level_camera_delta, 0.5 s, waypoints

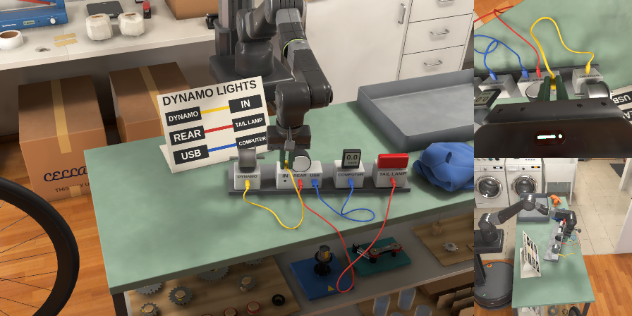R 126 901 1219, 0 99 13, -100 0 -2, 11. Base. Camera 1041, -1 59 81, 100 1 0

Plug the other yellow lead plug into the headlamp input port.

R503530503500501500489 B500500500
